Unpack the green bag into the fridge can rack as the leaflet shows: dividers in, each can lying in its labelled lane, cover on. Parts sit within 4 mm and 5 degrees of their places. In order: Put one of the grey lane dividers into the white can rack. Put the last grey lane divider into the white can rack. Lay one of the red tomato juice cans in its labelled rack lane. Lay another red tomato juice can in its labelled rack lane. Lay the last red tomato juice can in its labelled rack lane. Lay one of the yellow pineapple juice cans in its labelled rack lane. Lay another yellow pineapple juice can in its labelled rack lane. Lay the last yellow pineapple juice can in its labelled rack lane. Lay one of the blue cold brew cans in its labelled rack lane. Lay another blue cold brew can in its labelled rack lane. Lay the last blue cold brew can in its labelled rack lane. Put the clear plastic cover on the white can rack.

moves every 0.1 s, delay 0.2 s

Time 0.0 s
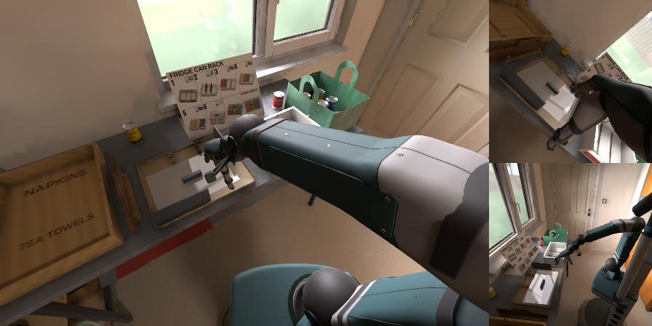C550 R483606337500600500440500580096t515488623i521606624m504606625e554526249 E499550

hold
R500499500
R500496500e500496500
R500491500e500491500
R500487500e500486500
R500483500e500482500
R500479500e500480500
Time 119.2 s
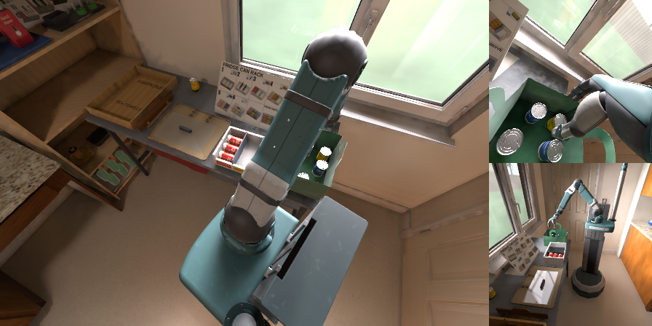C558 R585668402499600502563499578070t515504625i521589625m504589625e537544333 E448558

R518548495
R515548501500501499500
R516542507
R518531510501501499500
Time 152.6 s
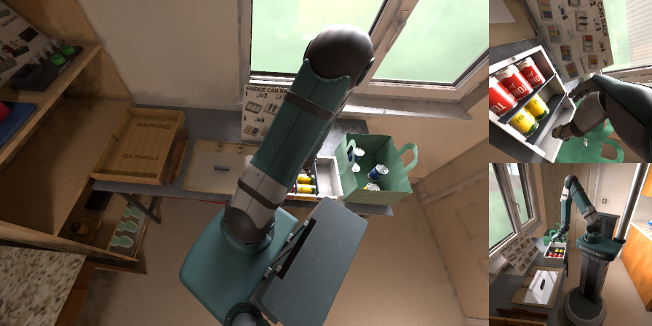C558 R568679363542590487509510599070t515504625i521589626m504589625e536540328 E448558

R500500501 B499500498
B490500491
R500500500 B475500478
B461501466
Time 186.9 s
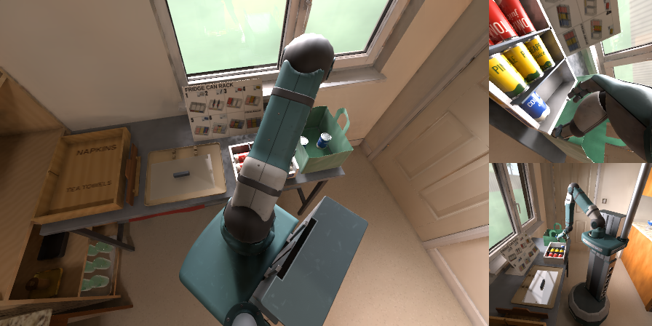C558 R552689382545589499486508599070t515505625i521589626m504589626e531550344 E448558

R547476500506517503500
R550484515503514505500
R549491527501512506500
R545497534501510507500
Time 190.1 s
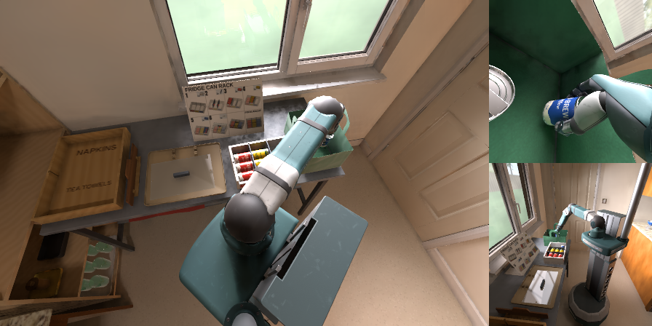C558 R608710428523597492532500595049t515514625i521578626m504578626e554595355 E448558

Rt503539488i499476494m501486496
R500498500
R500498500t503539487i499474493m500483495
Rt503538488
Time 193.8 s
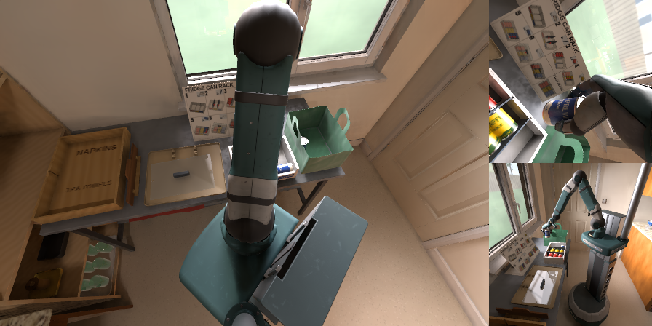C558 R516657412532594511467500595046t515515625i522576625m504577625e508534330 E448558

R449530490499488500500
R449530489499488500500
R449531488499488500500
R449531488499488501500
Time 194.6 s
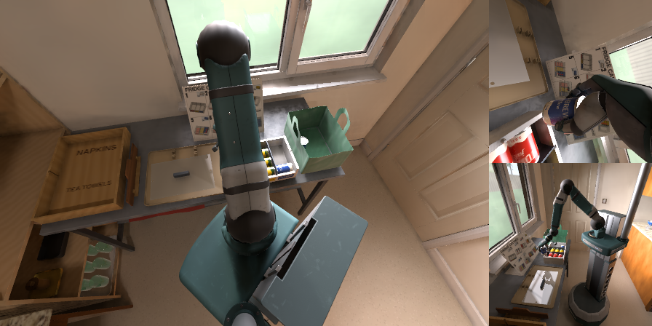C558 R475683403528594519437503578046t515515625i522576625m504577626e489548346 E448558

R450532487499489500500
R451532487499489500500
R458532489499491501500
R471534492500494501500
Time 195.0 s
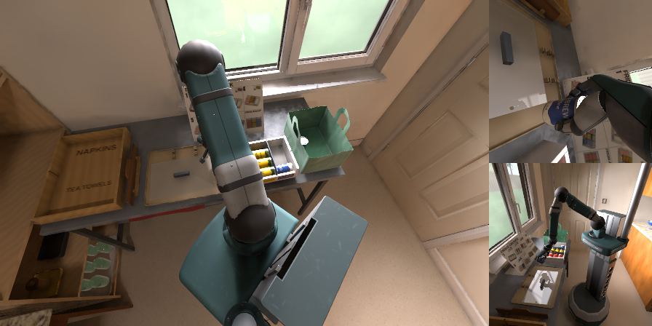C558 R455697398524595522425504566046t515515625i522576625m504577626e475559351 E448558

R484530496
R493522498
R498512499
R499505498500500500500
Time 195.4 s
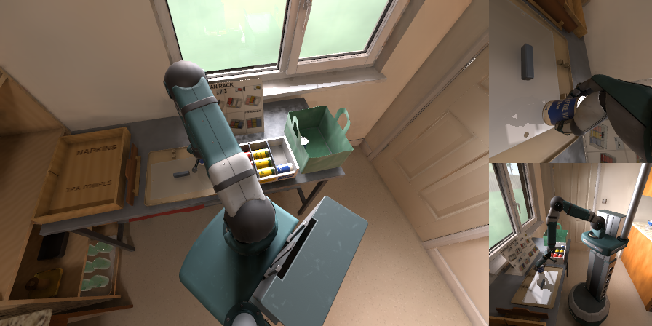C558 R443711395522595523419504559046t515515625i522576625m504577626e465572354 E448558

hold
R500499500
hold
hold
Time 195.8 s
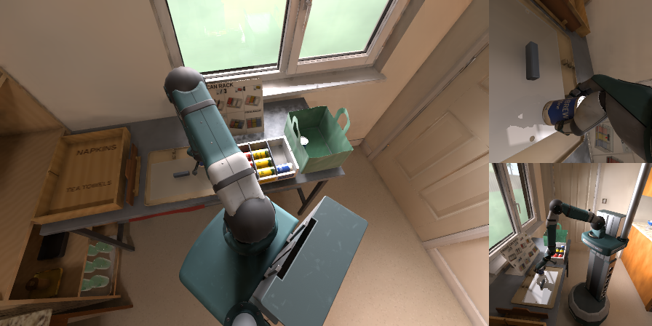C558 R442714395522595523419504559046t515515625i522576625m504577626e464575355 E448558

hold
R500500500
hold
R500500500
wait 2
R500500500t502523495i499486497m500491497
Rt501508499i499495499m500497499
Rt500499500i500501500m500501500
Rt499497500i500503500m500503500
Rt499495500i500505500m500505500
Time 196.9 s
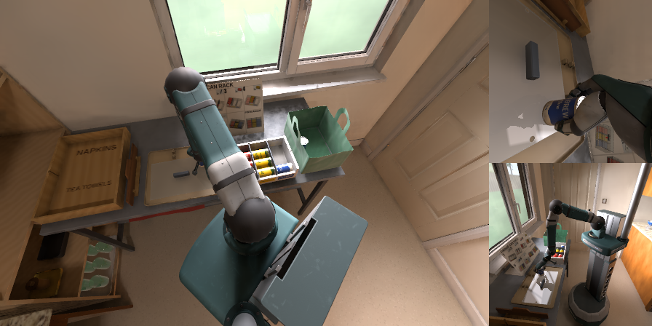C558 R442714395522595523419504559047t516515624i522577625m504577625e464575355 E448558

Rt499492500i500510500m500510500
Rt500494500i499506500m500506500
Rt500498500
R500500500500501501500t500495500i500505500m500506500
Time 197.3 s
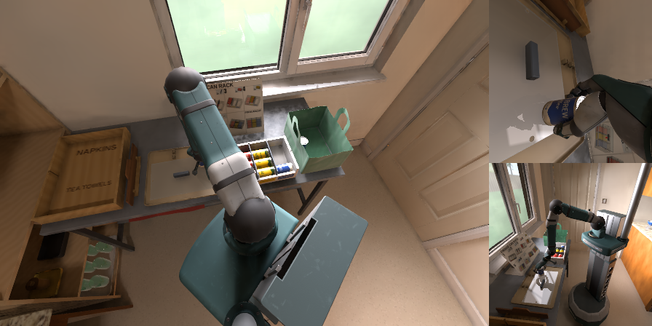C558 R442714395522595523419504559062t515508625i522585626m504585626e464575355 E448558

R501499500500506505500t500494500i500506500
R502499500499512509500t500495500
R503499500499517514500
R504499500499520518500i500501500
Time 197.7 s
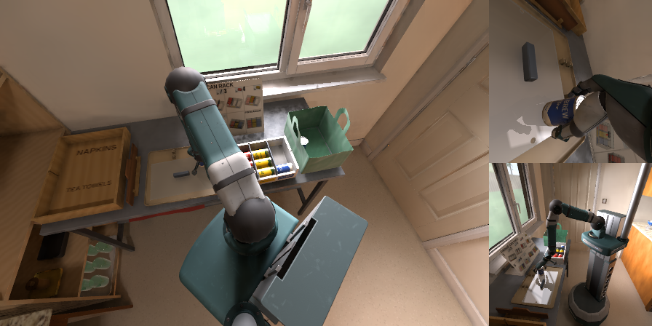C558 R442714395518596522423500564074t515502625i521591626m504591626e464575355 E448558

R504499500499520519500
R504499500499520520500
R505500500499520520500
R504501500499519521500
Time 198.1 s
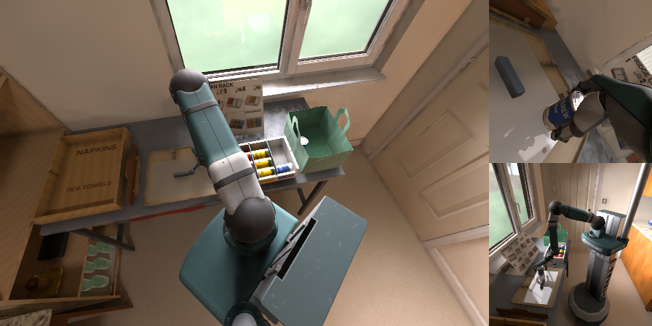C558 R443714394498599517446485583076t515501625i521592625m504592626e466577357 E448558

R504501500499518521500
R504502499498518522500
R504502499498517523500
R504503499499516523500
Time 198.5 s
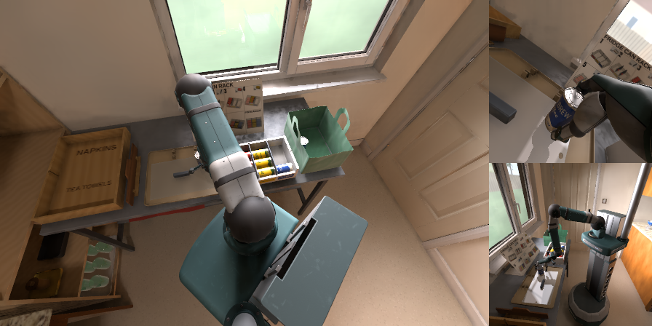C558 R444714394472594518478475594076t515501625i521592626m504592626e467583360 E448558

R504504499499515524500
R503504499498515524500t500504500i500496500m500495500
R503504500498514525500
R503505500498513525500i500496500
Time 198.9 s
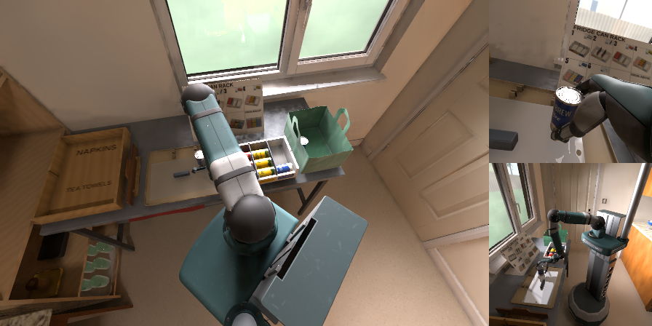C558 R444715394446580525510477597076t515501625i521592626m504592626e468592363 E448558

R503506500498512526500t500500499i500499500m500500499
R502506500498511526500t500508500i500495500m500497499
R502506499498509522500t500504500m500495500
R501505499499506518500t500512500i500488500m500488500
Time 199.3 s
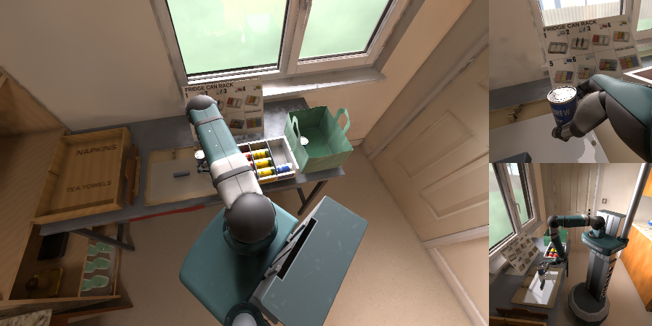C558 R444716394425557535535489593068t515505624i521588625m504587625e468603364 E448558

R501503500499504510500t500511500i500488500m500488500
Rt500511500i500490500m500495500
Rt501511499i500495499m500499499
R500500500500500500500t502526495i499487497m500494498
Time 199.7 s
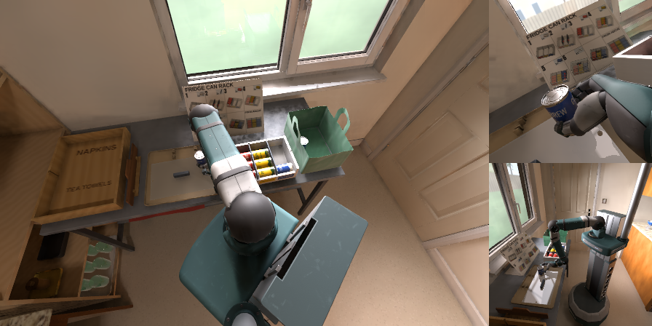C558 R444717394418541540544500590050t515513625i521577626m504578625e468612364 E448558

R500498500t503538489i499478494m500489497
R500490500
R503480501500500498500t504539488i499473493m500484496
R512472501499500490500t504538488
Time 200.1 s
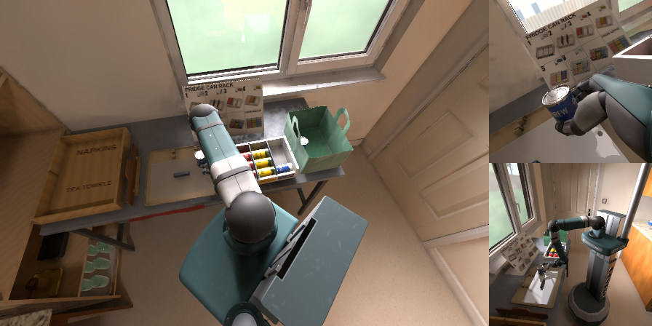C558 R444716394418541540544500590047t515516624i521578625m504579625e468611364 E448558

R522467501497499481500
R529465502495497475500m501484496
R533466502493496473500
R535467503492495473500t503536489i500475494m501485497
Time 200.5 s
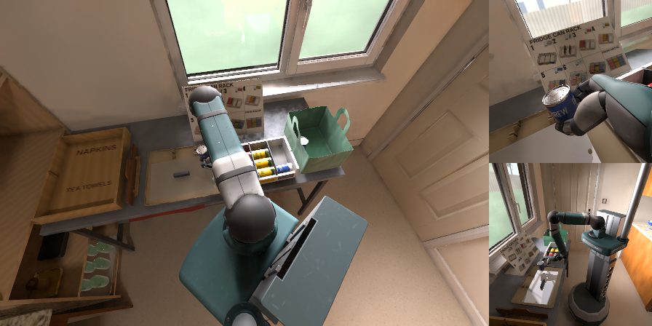C558 R451705395427557537542495591047t515516624i520578625m503578625e472596365 E448558

R538468504491494473500
R542470505489493474500t503534490i500476494m501486496
R546474505488493476500t503533491i500477495m501487497
R550481506488494480500i500478495
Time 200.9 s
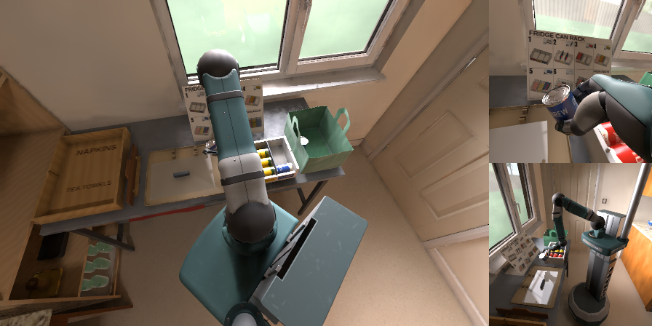C558 R468692396453585524532491594047t515516624i520577625m504578625e484567359 E448558

R553488507488496483500t502532491i500479495
R554491508488496485500t502532492
R555492507489495486500
R556491505489494487500
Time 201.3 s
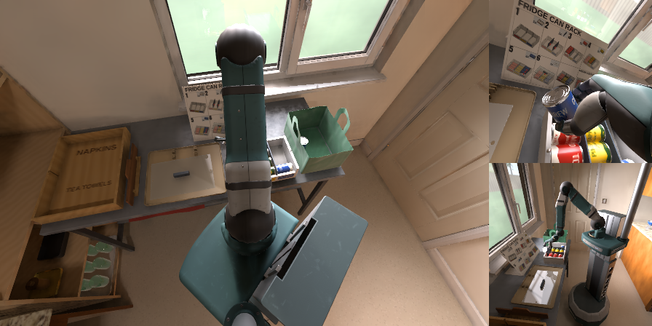C558 R490686398478597506523500597047t515515624i522577625m504578625e498550350 E448558

R556490503489492487500
R556491503489489487500
R555495502490486487500
R554501501491482486500
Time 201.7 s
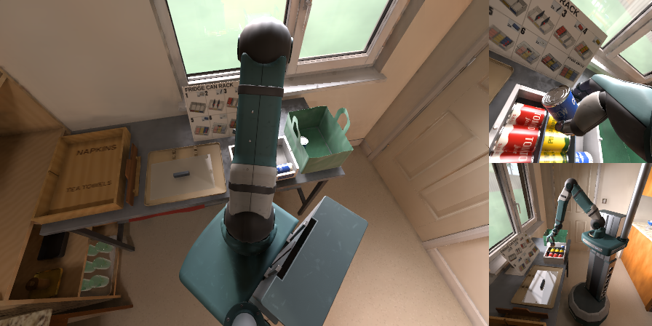C558 R513682400497599489513512598047t515515624i522577625m504578625e509545345 E448558

R552508501491479486500
R547515501492477487500
R539519501494478488500
R527521500496484491500
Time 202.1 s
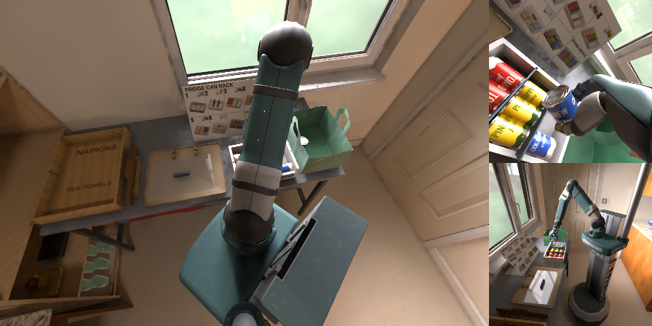C558 R535684400522595478490525596047t515515624i522577625m504578625e519547345 E448558

R515521499498491495500
R506513499
Rt503532492
hold
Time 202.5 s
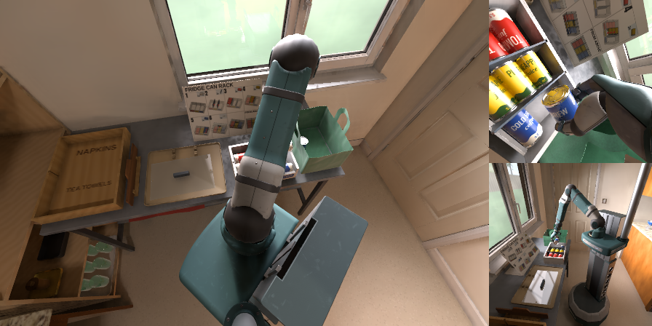C558 R546693400536591479474532591047t515515624i522577625m504578625e525554350 E448558

hold
R500500500506501498500
R500500500510502497500
R499503499508501498500
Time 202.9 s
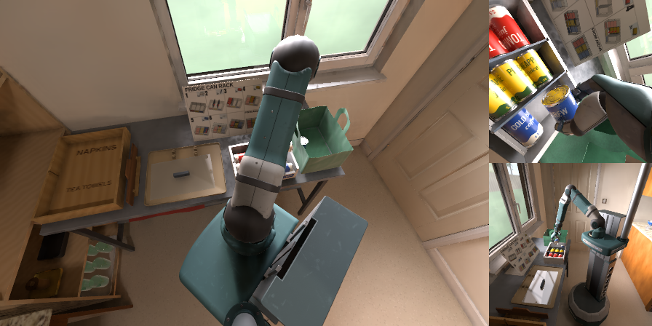C558 R546693401536591480474531592047t515515624i522577625m504577625e526555351 E448558

R499507500
R500510501
R501510501
R502509500499500500500
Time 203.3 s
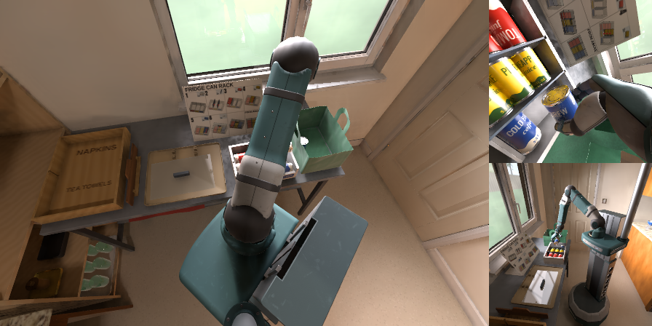C558 R546695401538592488476523594047t516515624i522577625m504577625e526556351 E448558

R503508500
R502509500502500499500
R500510500504500499500
R500507500
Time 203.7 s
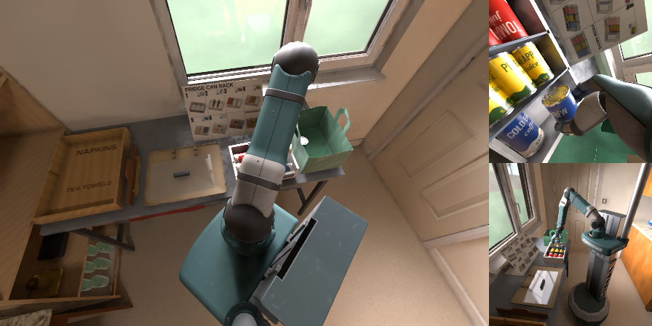C558 R547699401539591487476523594047t516515624i522577625m504577625e527560354 E448558

hold
hold
hold
R500508498506501498500
R498517497512501497500
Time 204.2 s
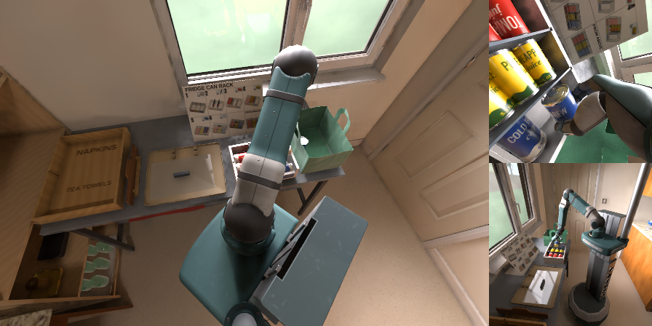C558 R547702401540591490476520595047t516515625i522577625m505577625e528562355 E448558

R498523497513501496500
R498524498512500496500
R498521498507500498500
R499516498t502525495i499484497m500491498
